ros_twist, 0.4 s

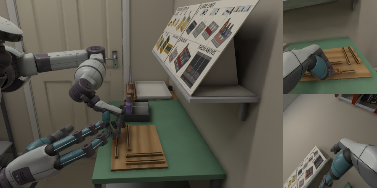R 544 -509 291, 71 68 17, 60 -71 36, 119, tips 21 -14 152, 30 130 154, 6 130 155. L 643 -166 53, 12 -38 -92, -98 -17 -5, 0, tips 21 -46 153, 26 -63 155, 9 -54 90. Camera 602 -949 548, 18 92 -36, 98 -18 2

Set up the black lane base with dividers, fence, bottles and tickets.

right_twist: {linear: {x: 0.000, y: 0.000, z: 0.000}, angular: {x: 0.00, y: 0.00, z: 0.00}}
right_gripper: {position: 0.119}
right_thumb: {thumb_x: 0.000, thumb_y: 0.000, thumb_z: 0.000}
right_index: {index_x: 0.000, index_y: 0.000, index_z: 0.000}
right_middle: {middle_x: 0.000, middle_y: 0.000, middle_z: 0.000}
left_twist: {linear: {x: 0.006, y: 0.013, z: 0.105}, angular: {x: 0.00, y: 0.00, z: 0.00}}
left_gripper: {position: 0.000}
left_thumb: {thumb_x: 0.000, thumb_y: -0.003, thumb_z: -0.001}
left_index: {index_x: 0.000, index_y: 0.000, index_z: 0.000}
left_middle: {middle_x: 0.000, middle_y: 0.000, middle_z: -0.012}
